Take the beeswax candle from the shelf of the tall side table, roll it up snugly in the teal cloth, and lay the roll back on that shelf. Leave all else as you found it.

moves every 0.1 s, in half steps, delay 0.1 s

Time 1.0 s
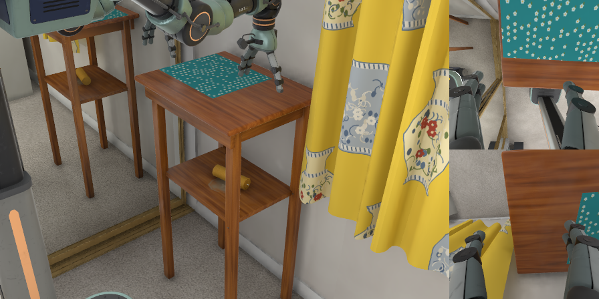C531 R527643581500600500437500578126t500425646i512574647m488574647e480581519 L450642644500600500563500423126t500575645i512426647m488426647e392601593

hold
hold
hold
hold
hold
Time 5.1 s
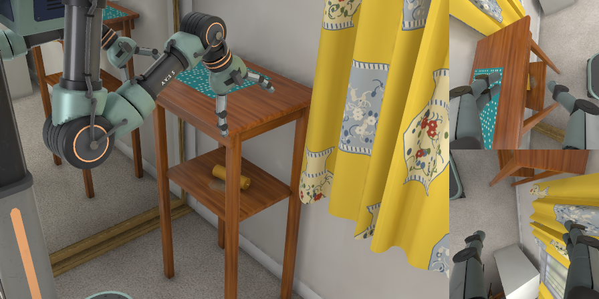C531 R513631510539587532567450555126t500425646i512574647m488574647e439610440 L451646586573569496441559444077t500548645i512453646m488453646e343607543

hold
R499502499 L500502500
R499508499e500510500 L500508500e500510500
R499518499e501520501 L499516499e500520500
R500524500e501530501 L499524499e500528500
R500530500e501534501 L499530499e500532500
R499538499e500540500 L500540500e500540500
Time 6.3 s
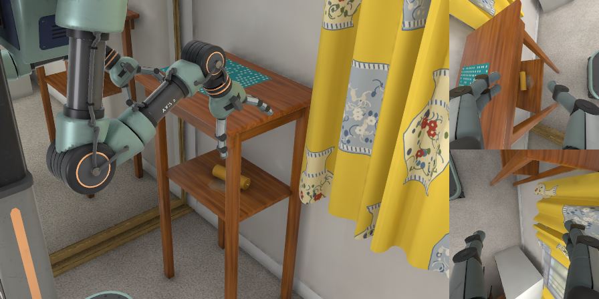C531 R514646510539587532567450555126t500425646i512574647m488574647e438624439 L451661586573569496441559444077t500548645i512453646m488453646e344621543

R499540499e500544500 L500542500e500544500
R499540499e500544500 L500542500e500544500
R500540500e501544501 L497540500e500544500
R499542499e500544500 L499540499e500542500
R499544499e500544500 L499544499e500544500
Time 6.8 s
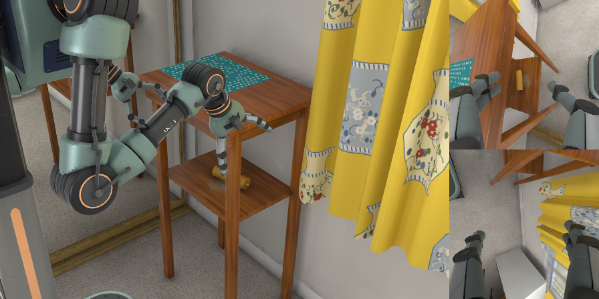C531 R514658510539587532567450555126t500425646i512574647m488574647e438635439 L451673586573569496441559444077t500548645i512453646m488453646e344632543

R499542499e500544500 L500542500e500544500
R500544500e500544500 L500544500e500544500
R500542500e500542500 L500542500e500542500
R500540500e500542500 L499542499e500542500
R499538499e500542500 L499540499e500542500
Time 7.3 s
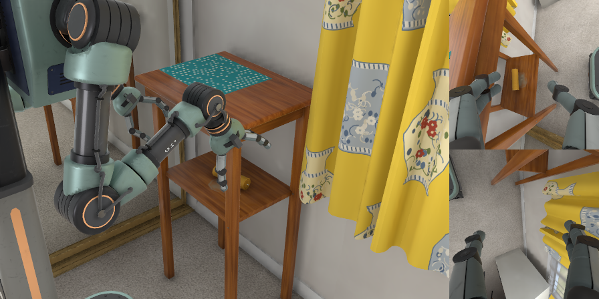C531 R514670510539587532567450555126t500425646i512574647m488574647e438647439 L451684586573569496441559444077t500548645i512453646m488453646e344644543

R499540499e501544501 L499540499e500542500
R499540499e501544501 L500538500e500544500
R500542500e500544500 L500542500e500544500
R500542500e500542500 L500542500e500542500
R499542499e500544500 L499542499e500542500
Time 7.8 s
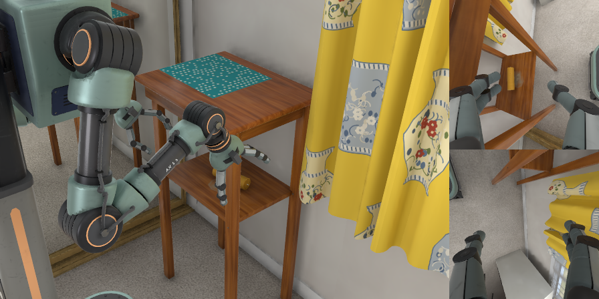C531 R513680510539587532567450555126t500425646i512574647m488574647e438658439 L451695586573569496441559444077t500548645i512453646m488453646e344655543

R499540499e500542500 L499540499e500542500
R499540499e501544501 L497540500e499542501
R500542500e501544501 L497542500e499544501
R500540500e501544501 L500540500e500544500
R500544500e499544501 L500544500e501544499
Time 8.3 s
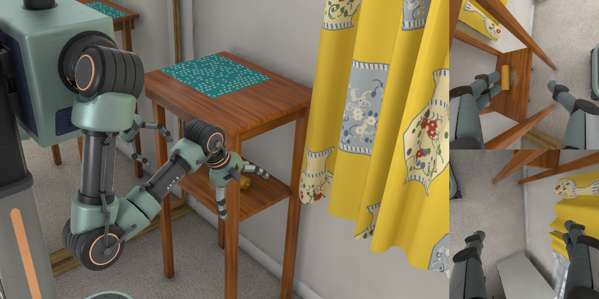C531 R513691510539587532567450555126t500425646i512574647m488574647e438669439 L451706586573569496441558444077t500548645i512453646m488453646e343666543

R499544499e500544500 L500544500e501544499
R499542499e500542500 L499542499e500542500
R499542499e500542500 L499542499e500542500
R500540500e501544501 L499540499e500542500
R500542500e501544501 L500542500e500544500
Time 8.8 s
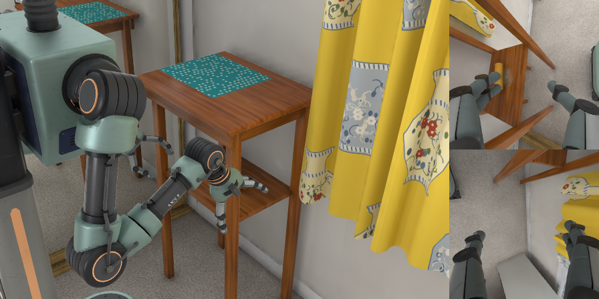C531 R513703510539587532567450555126t500425646i512574647m488574647e438680439 L451718586573569496441559444077t500548645i512453646m488453646e343677543

R500540500e501544501 L500540500e500544500
R499540499e500544500 L500540500e500544500
R499534499e504544501 L500534500e499542501
R499528499e506542503 L499528499e499540501
R500518500e504530501 L499518499e499528501
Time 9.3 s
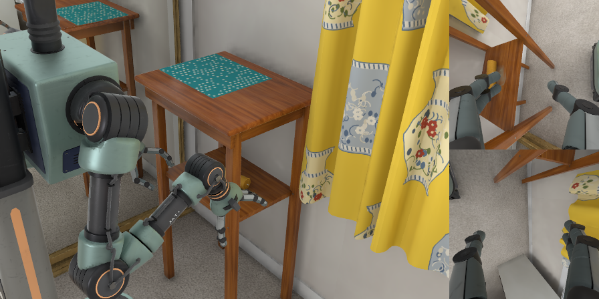C531 R513713510539587532567450555126t500425646i512574647m488574647e438692439 L451728586573569496441558444077t500548645i512453646m488453646e343689543

R500510500e501514501 L499512499e500514500
hold
L500502500
hold
R499502499
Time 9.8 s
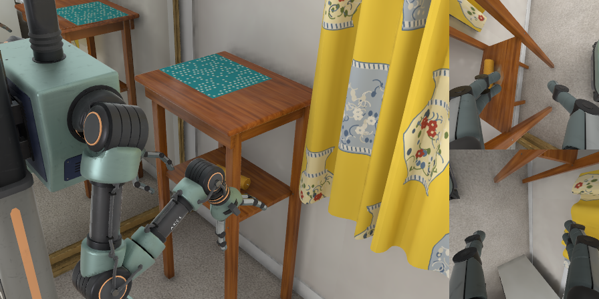C531 R514716510539587532567450555126t500425646i512574647m488574647e439696440 L451731586573569496441559444077t500548645i512453646m488453646e343692543

hold
L501500501
L517504508
L534508516500498500500
L550512526500496500500
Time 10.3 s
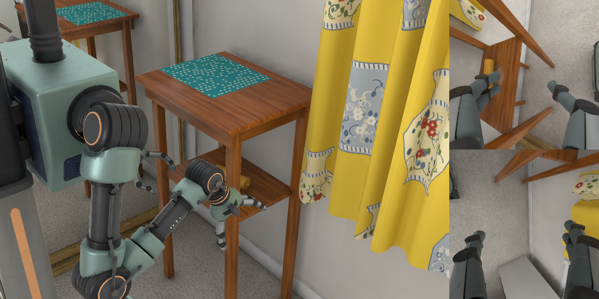C531 R513716510539587532567450555126t500425646i512574647m488574647e439696439 L453732588573569496441559444077t500548645i512453646m488453646e345693544

L560516530500496500500
L563518532500496497500
L564518534500494497500
L563518532500494500500
L564516531500494500500
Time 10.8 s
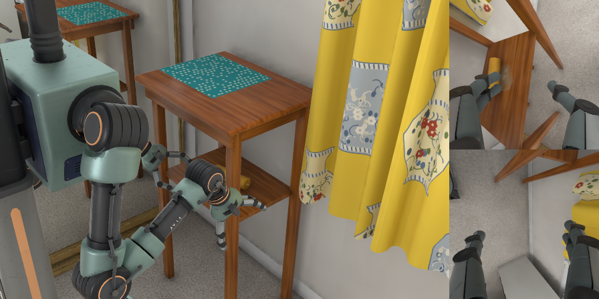C531 R513716510539587532567450555126t500425646i512574647m488574647e439696439 L468736596574568498444559441077t500548645i512453646m488453646e362698546

L564518534
L564518534500496500500
L563516532500494500500
L562516531500494497500
L563516532500494497500
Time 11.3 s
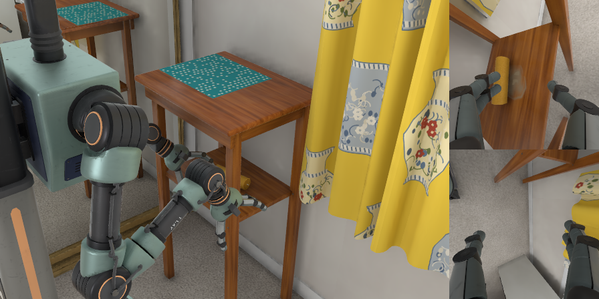C531 R514716510539587532567450555126t500425646i512574647m488574647e439696439 L485741604574568501447559439077t500548645i512453646m488453646e379699553

L559516531
L552512527500496500500
L539510520
L520504511
hold
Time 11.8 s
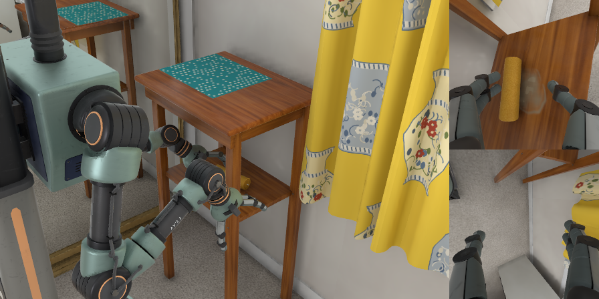C531 R514716510539587532567450555126t500425646i512574647m488574647e439696439 L499745611574567503449559437077t500548645i512453646m488453646e393697560

hold
hold
L499498499
hold
L497496497
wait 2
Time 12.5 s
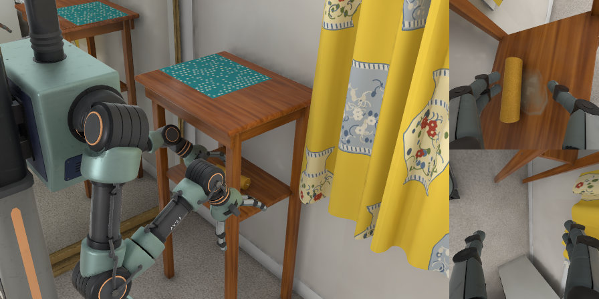C531 R513716510539587532567450555126t500425646i512574647m488574647e439696439 L499745611574567503449559437077t500548645i512453646m488453646e393697561

L500498500
L506502508496500502500
L512504517493500504500
L518506528492502506500
L521508533490502507500
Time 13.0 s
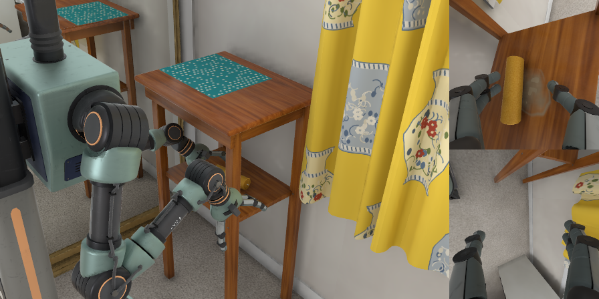C531 R513716510539587532567450555126t500425646i512574647m488574647e439696439 L500746614573569501448556435077t500548645i512453646m488453646e395696563

L524508536487502507500
L523510533486502509500
L518512525483502512500
L513512518483502515500
L509510514485500513500
